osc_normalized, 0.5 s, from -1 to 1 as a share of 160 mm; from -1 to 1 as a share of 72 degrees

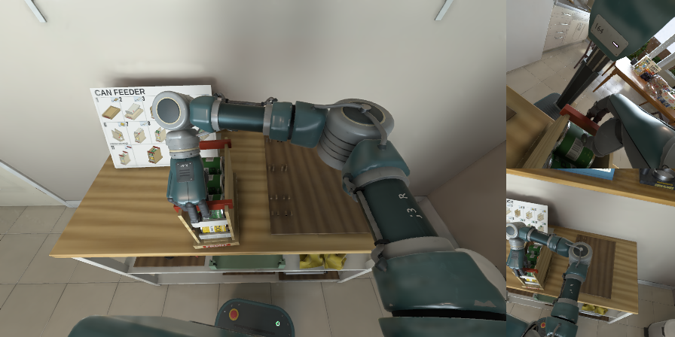R 318 160 1035, 0 -3 -100, -97 -25 1, 20, tips 14 29 124, 24 65 125, 4 65 125, -10 42 58, -22 41 52. Base. Head 9 52. Camera 128 12 1450, 61 10 -79, 16 -99 0

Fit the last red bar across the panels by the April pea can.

[-0.068, -0.027, 0.345, 0.001, 0.001, -0.014, -0.46, 0.006, -0.123, 0.000, 0.001, 0.115, -0.001, 0.009, 0.110, -0.001, 0.001, -0.001, 0.019, 0.001, -0.007, 0.027, 0.000, 0.000, 0.000, 0.000, 0.000]
